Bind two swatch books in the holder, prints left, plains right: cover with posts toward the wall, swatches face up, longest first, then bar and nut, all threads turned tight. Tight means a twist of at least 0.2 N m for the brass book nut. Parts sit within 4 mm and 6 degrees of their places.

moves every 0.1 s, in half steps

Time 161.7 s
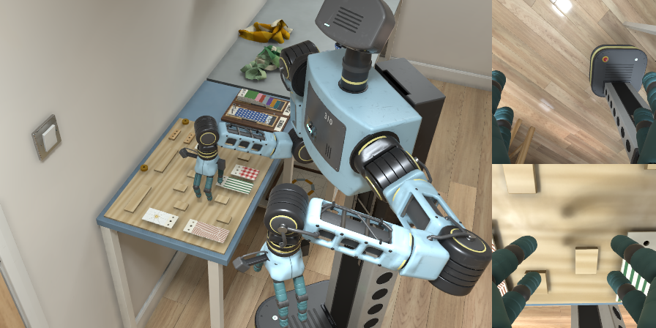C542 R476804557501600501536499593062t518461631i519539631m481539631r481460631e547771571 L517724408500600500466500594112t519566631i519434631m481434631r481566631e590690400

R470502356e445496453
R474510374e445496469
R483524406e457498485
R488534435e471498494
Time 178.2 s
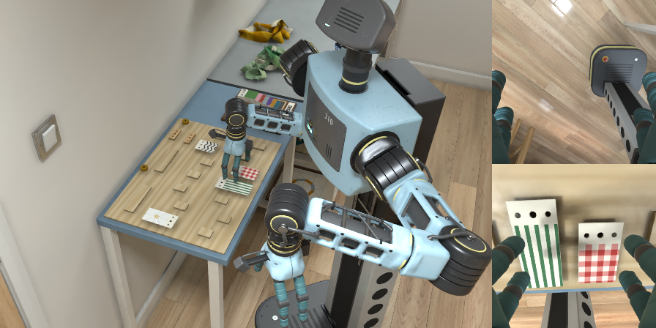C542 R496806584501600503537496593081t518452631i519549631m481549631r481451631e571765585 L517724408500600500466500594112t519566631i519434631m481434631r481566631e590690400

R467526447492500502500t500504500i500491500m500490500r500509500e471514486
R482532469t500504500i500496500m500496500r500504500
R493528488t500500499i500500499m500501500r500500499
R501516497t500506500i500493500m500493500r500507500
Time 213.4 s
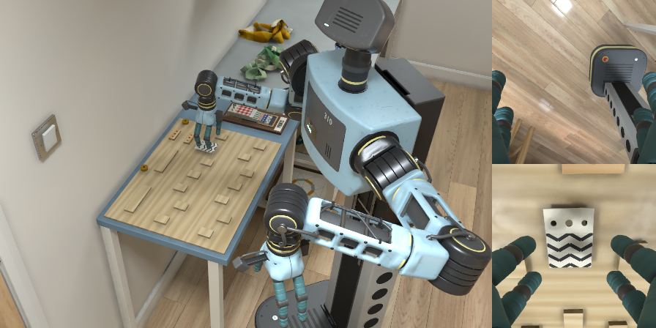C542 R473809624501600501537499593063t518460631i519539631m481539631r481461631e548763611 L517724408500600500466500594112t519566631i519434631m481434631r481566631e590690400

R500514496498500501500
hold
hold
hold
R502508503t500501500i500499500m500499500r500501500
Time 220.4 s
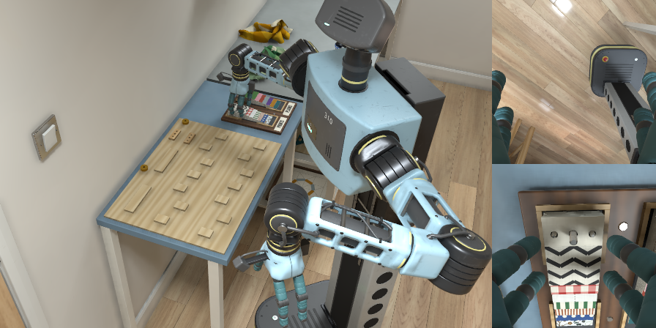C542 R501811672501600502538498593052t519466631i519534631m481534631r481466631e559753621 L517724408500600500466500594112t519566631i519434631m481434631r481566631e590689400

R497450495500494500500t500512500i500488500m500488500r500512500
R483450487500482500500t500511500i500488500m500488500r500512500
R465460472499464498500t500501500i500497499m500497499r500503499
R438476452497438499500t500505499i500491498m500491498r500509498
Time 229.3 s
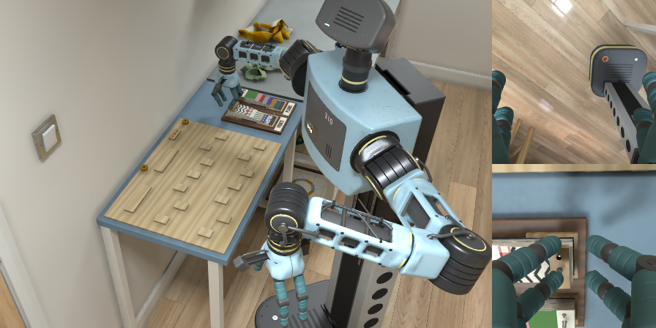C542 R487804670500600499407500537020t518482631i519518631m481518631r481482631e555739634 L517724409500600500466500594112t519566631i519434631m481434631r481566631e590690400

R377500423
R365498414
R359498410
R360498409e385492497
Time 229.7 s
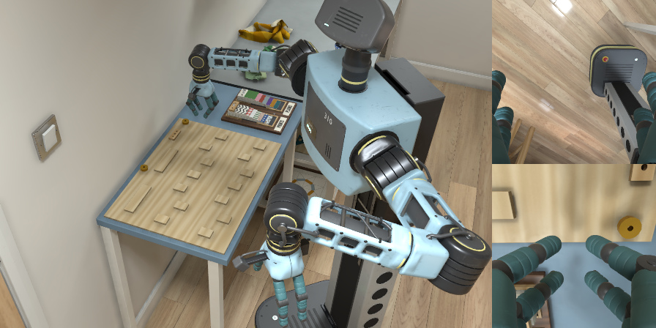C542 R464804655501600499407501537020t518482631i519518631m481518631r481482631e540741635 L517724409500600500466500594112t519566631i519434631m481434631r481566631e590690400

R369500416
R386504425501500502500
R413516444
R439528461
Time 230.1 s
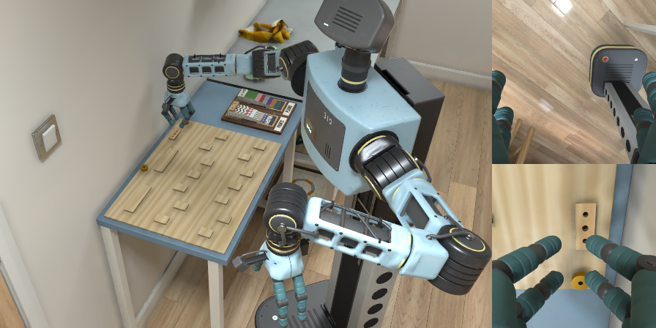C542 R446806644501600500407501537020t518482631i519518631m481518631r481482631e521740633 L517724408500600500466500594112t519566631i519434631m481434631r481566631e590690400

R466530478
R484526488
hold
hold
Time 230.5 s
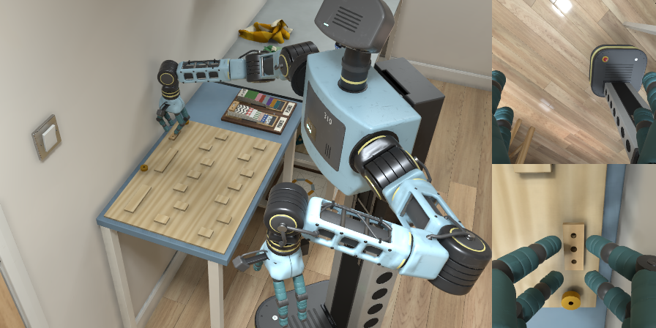C542 R442810642501600500407501537020t518482631i519518631m481518631r481482631e517741629 L517724409500600500466500594112t519566631i519434631m481434631r481566631e590690400

hold
hold
R503508501
R503516501501500502500
R504524500
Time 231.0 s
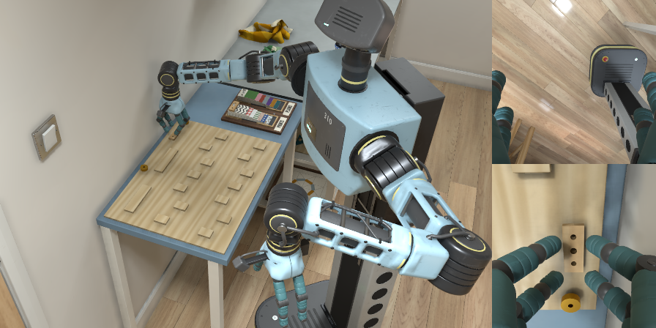C542 R442812642500600500407500537020t518482631i519518631m481518631r481482631e517742629 L517724408500600500466500594112t519566631i519434631m481434631r481566631e590690400

R503526501
R502524499
R502518499t500505500i500495500m500495500r500505500
R502514499
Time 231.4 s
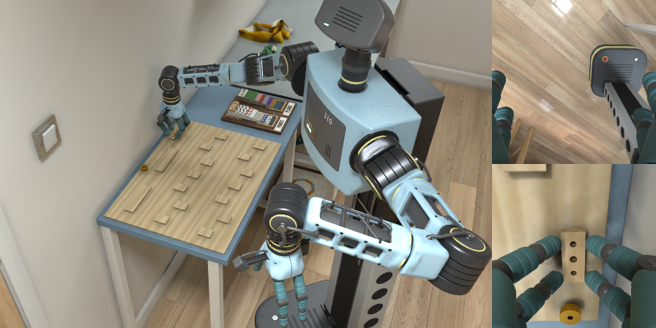C542 R442816642500600500407500537018t518483631i519517631m481517631r481483631e516743628 L517724408500600500466500594112t519566631i519434631m481434631r481566631e590690400

R503510501t500505500i500495500m500495500r500505500
Rt500502499i500497499m500497499r500504499
Rt500505497i500491496m500491496r500509496
Rt500505498
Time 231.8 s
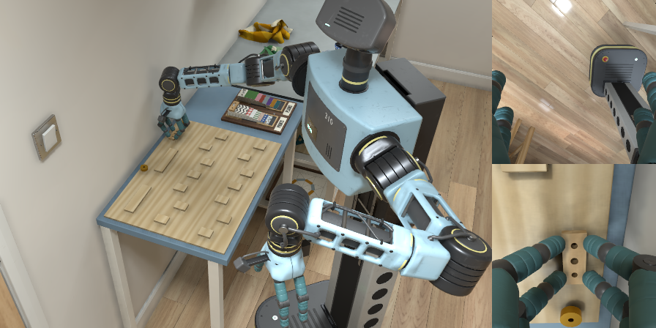C542 R443816642499600500407499537014t518485631i519515631m481515631r481485631e516743627 L518724408500600500466500594112t519566631i519434631m481434631r481566631e590690400

Rr500507497
Rm500493498
Rt500503499i500495499m500495499r500505499
R503502501t500504499i500493498m500493498r500506498
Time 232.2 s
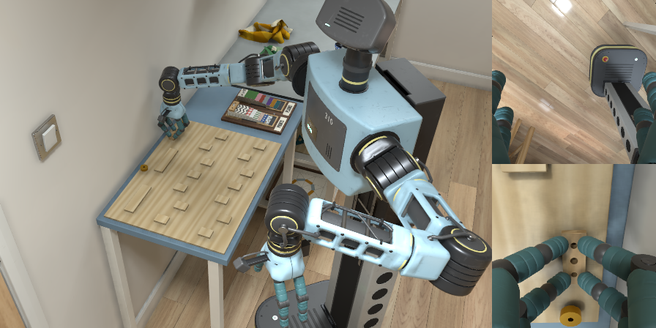C542 R443816642499600501407499537006t518489629i519511629m481511629r481489629e516743627 L517724408500600500466500594112t519566631i519434631m481434631r481566631e590690400

R503492501t500505498i500492497m500492497r500508497
R507472505i500491496m500491496r500509496
R517446513t500505498i500490496m500490496r500510496
R536428530t500506497i500489495m500488495r500512495
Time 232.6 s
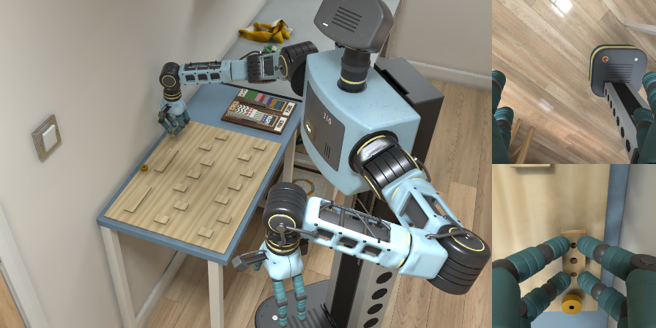C542 R444811643499600500407499537005t519489629i519510629m481510629r481489629e518742629 L517724409501600500466500594112t519566631i519434631m481434631r481566631e590690400

R559428551
R583442572500500500500
R602462594
R616480606
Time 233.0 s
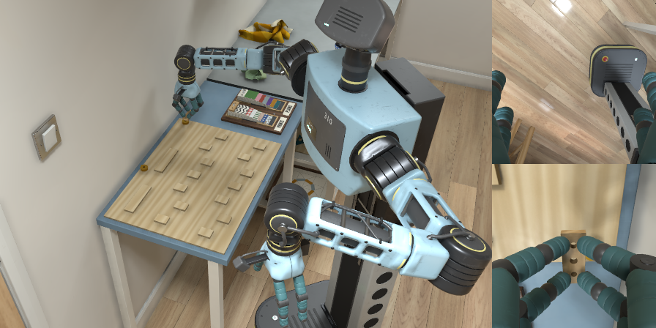C542 R457802655498600500407498537005t518489629i519510629m481510630r481489629e530738636 L517724408500600500466500594112t519566631i519434631m481434631r481566631e590690400

R623490614
R626494615502500499500
R628498615
R628500615
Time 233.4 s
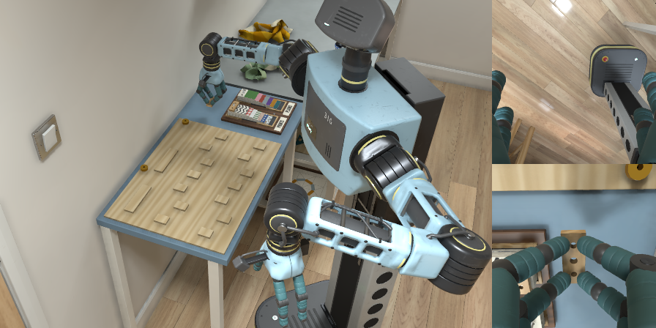C542 R478801674498600500407498537006t518489629i519510629m481510630r481489629e544737637 L517724409500600500466500594112t519566631i519434631m481434631r481566631e590689400

R628500615
R621500610
R611500600503500501500
R591502582
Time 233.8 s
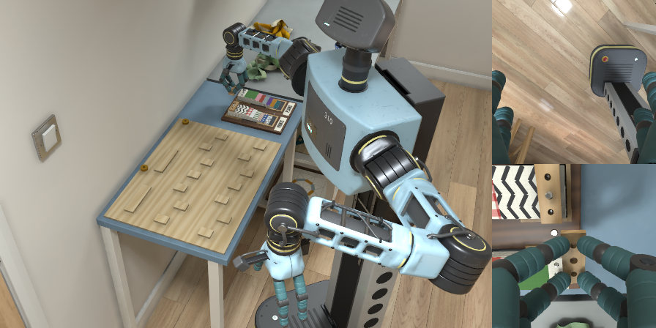C542 R497801692498600500407498537006t518489629i519510629m481510630r481489629e551735637 L517724409500600500466500594112t519566631i519434631m481434631r481566631e590690400

R569508560
R544510537
R524512518
hold
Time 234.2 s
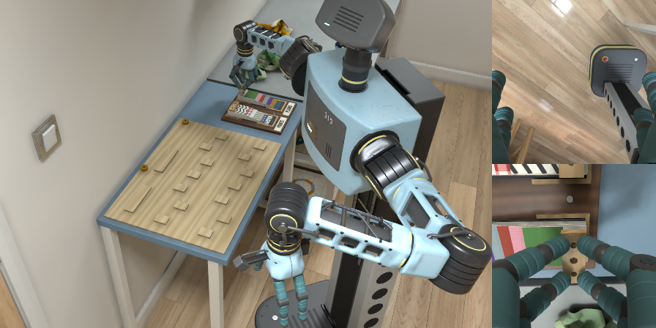C542 R504803698498600501407497537006t518489629i519510629m481510630r481489629e552734638 L517724409500600500466500594112t519566631i519434631m481434631r481566631e590690400

hold
hold
hold
R500502500501500497500
R500504500502500496500
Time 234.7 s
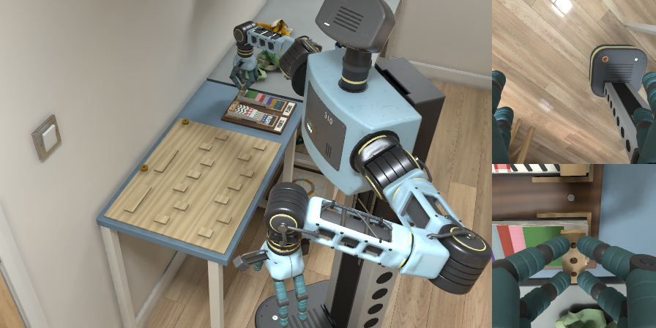C542 R505803698499600501407498537006t518489629i519510629m481510630r481489629e551735638 L517724409500600500466500594112t519566631i519434631m481434631r481566631e590689400

R498508501
R500512500
R500510500
R502506499
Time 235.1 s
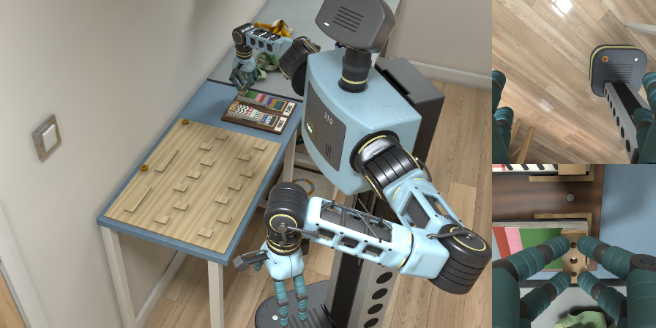C542 R504805698500600502407499537006t518489629i519510629m481510630r481489629e550735638 L517724409500600500466500594112t519566631i519434631m481434631r481566631e590689400

hold
hold
R502504499
R502510499
R502516499
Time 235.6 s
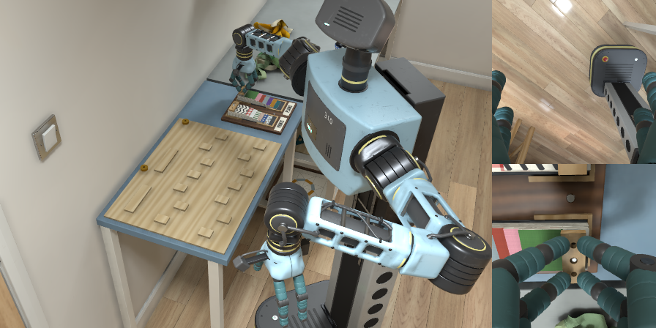C542 R504806698500600502407499537006t518489629i519510629m481510630r481489629e550735637 L517724409500600500466500594112t519566631i519434631m481434631r481566631e590689400

R500516500t500506498
Rt500503499i500493497m500493497r500507497
Rt500497501i500501500m500501500r500499500
R502500499t500494501i500507501m500507501r500494501
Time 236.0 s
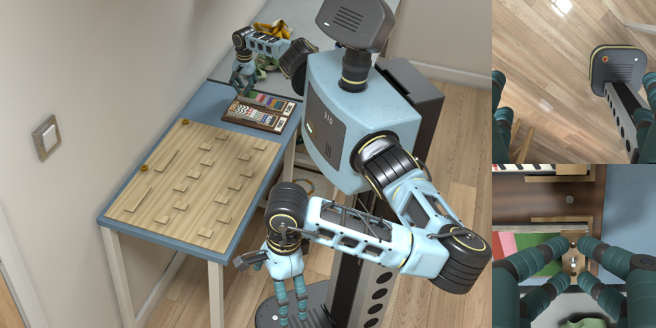C542 R504808698500600502407499537007t518488630i519510629m481511630r481489630e549736637 L517724409500600500466500594112t519566631i519434631m481434631r481566631e590689400

Rt500493502i500508502m500508502r500492502
Rm500507501
Rr500497501
Rm500501500
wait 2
R502492499
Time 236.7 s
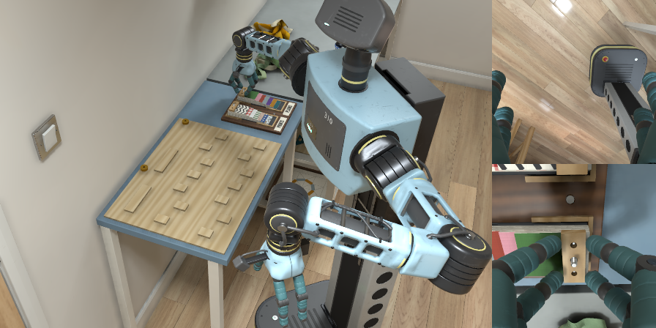C542 R504808698500600502407499537020t518482631i519518631m481518631r481482631e549736637 L517724409500600500466500594112t519566631i519434631m481434631r481566631e590689400

R502486499t500495500i500506500m500506500r500494500
R500478500
R495474496
R480480486500504500500m500502500
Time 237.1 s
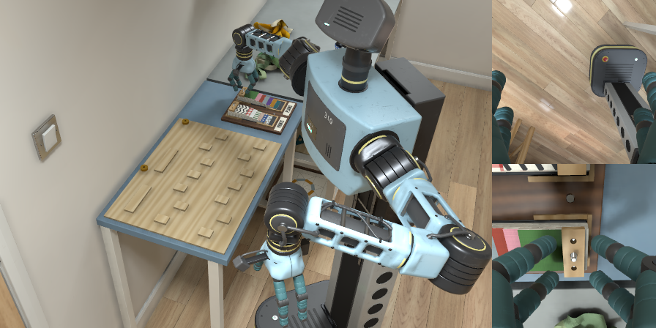C542 R504805698500600502407499537030t518477631i519523631m481523631r481477631e550735637 L517724409500600500466500594112t519566631i519434631m481434631r481566631e590689400

R462488471498506501500t500499500e497496502
R434496453498510501500
R408498435498514501500
R384500419498518501500
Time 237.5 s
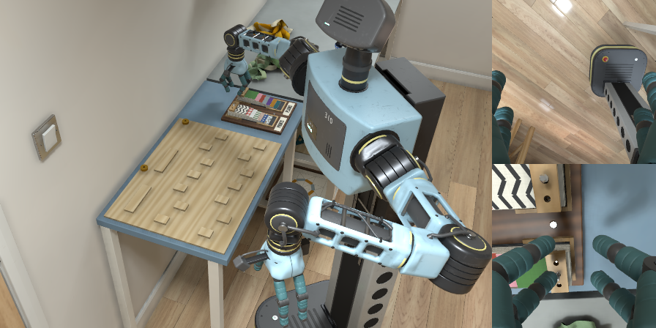C542 R495804691500600502409499542031t518476631i519524631m481524631r481476631e548735638 L517724409500600500466500594112t519566631i519434631m481434631r481566631e590689400

R371500408498520501500
R364498403498520501500
R364498403497520502500
R375502410497518502500
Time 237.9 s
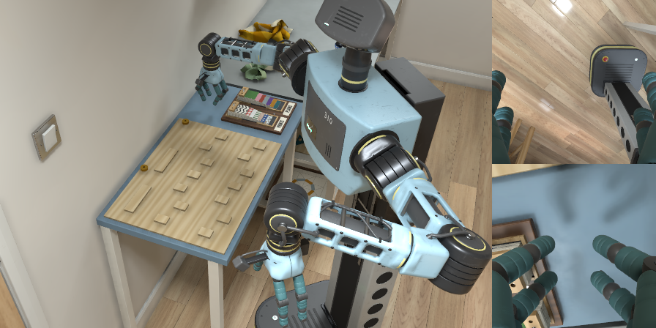C542 R472804676500600501415499552031t518476631i519524631m481524631r481476631e537738637 L517724409500600500466500594112t519566631i519434631m481434631r481566631e590689400

R390510420497516502500
R414524439498514501500
R440536456498510501500
R465536476
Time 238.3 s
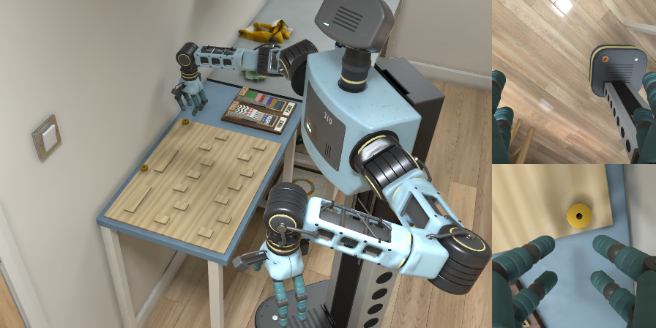C542 R456808665501600501419500559032t518476631i519524631m481524631r481476631e524739634 L517724408500600500466500594112t519566631i519434631m481434631r481566631e590689400

R486528487
R498516497
R502506499
hold
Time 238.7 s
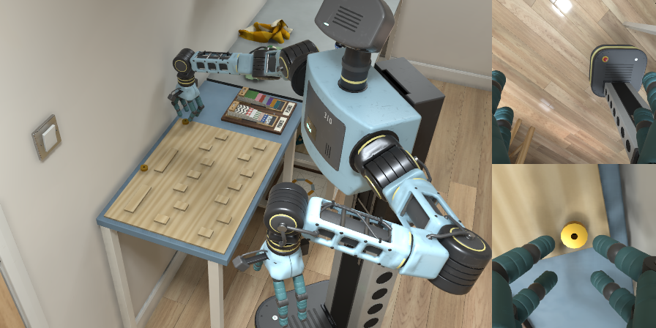C542 R454812663500600500420500560032t518476631i519524631m481524631r481476631e522740632 L517724409500600500466500594112t519566631i519434631m481434631r481566631e590690400

hold
R500504500
R500512500
R500520500
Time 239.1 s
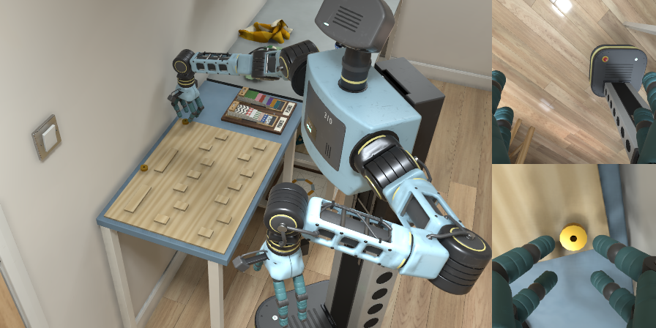C542 R454813663500600500420500560032t518476631i519524631m481524631r481476631e521741632 L517724408500600500466500594112t519566631i519434631m481434631r481566631e590689400

R502524499
R502520499
R503516501
hold
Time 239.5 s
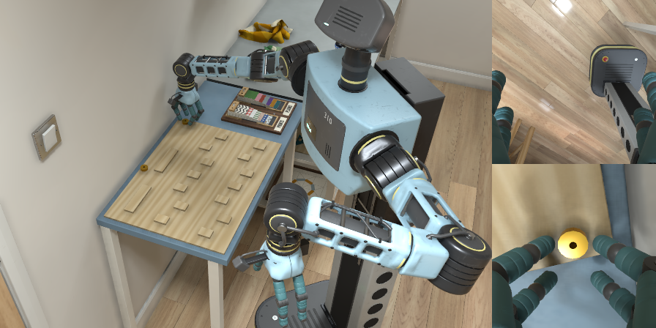C542 R453817663500600500420500560032t518476631i519524631m481524631r481476631e520742630 L517724409500600500466500594112t519566631i519434631m481434631r481566631e590689400

hold
R502500499
Rt500506500i500495500m500495500r500506500
hold
Rt500506500i500495500m500495500
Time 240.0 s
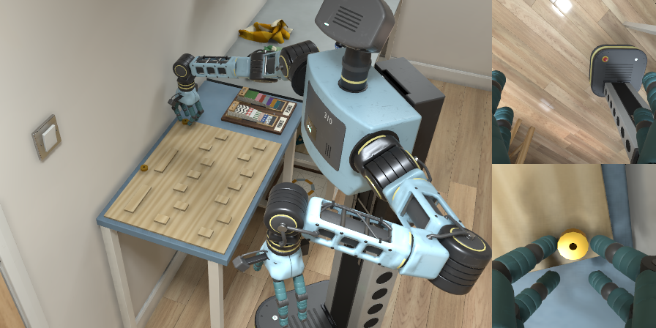C542 R453817663500600500420500560025t518480631i519521631m481521631r481480631e520742630 L517724408500600500466500594112t519566631i519434631m481434631r481566631e590689400

Rt500505500i500495500m500495500r500506500
Rt500502500i500499500m500498500r500502500
Rt500506497i500491497m500493497r500508497
Rt500512495i500483493m500486494r500514494
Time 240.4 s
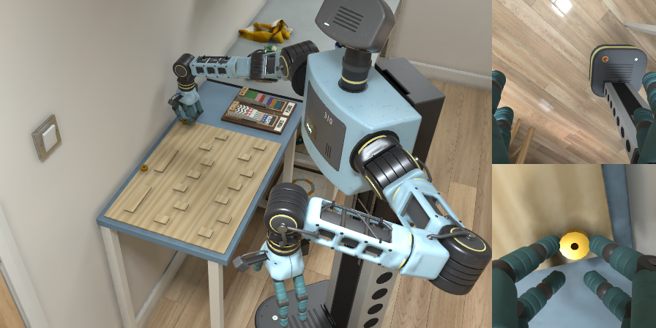C542 R453817663500600500420500560021t518482632i519519632m481516630r481485631e520742630 L517724408500600500466500594112t519566631i519434631m481434631r481566631e590689400

Rt500515494i500478490m500482492r500519491
Rt500513495r500514493
Rt500514495i500478491r500509496
hold
hold
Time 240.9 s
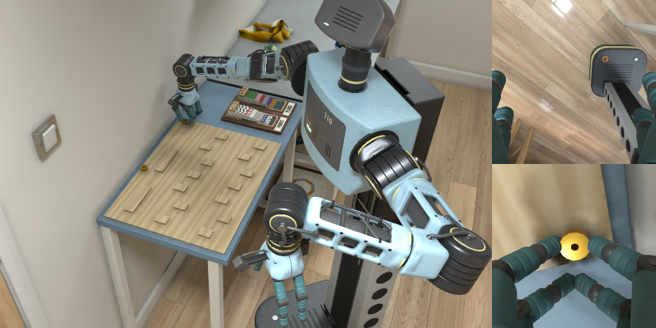C542 R453817663500600500420500560019t518484631i519518631m481506627r481495627e520742630 L517724409500600500466500594112t519566631i519434631m481434631r481566631e590689400

hold
R502490499
R503478501e510490513
R507456500500492500500e519482521
R513438502500480500500
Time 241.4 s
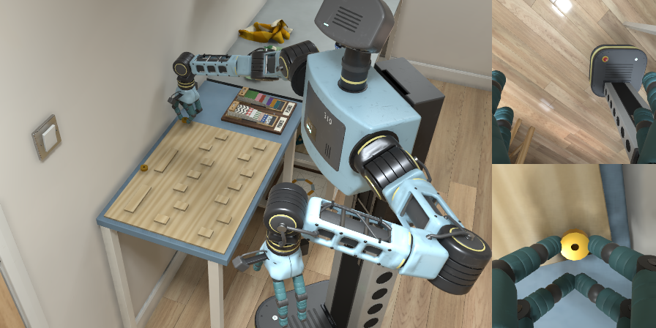C542 R454814663500600500419500559019t518484631i519518631m481506627r481495627e521741632 L517724409500600500466500594112t519566631i519434631m481434631r481566631e590690400

R521430504500456500500
R532436507500434500500
R543452510500408500500
R552470510499388498500
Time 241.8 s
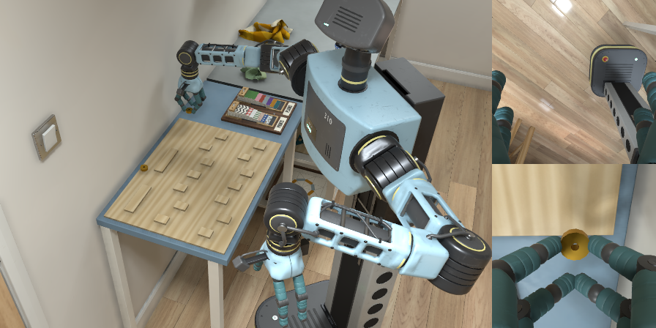C542 R457805664499600500407499537019t518484631i519518631m481506627r481495627e529736636 L517724409500600500466500594112t519566631i519434631m481434631r481566631e590690400

R557486511499376498500
R558494513499372498500
R559498515497370499500
R559500515497370499500
